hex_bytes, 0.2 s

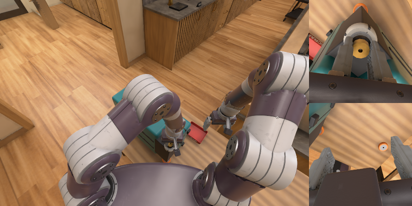R 308 651 328, 0 100 -1, 100 0 0, 94. L 81 711 265, 0 100 -1, -100 0 7, 26. Base. Camera 1040, 0 80 60, 100 0 0

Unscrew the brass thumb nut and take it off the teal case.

7FB8007FE8008008000008038047FF7F77FB2C7FF8800800800
